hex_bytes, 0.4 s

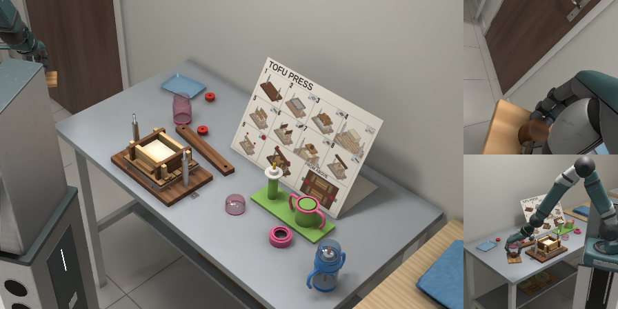R -573 1137 1716, 0 100 0, 17 0 99, 24, tips 13 26 124, 22 65 125, 4 65 126. Base. Camera 2137, 1 65 76, 100 -1 0

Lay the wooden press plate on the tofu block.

7F38028058007F9820E7F81380C7FE80080080080080080080480067A
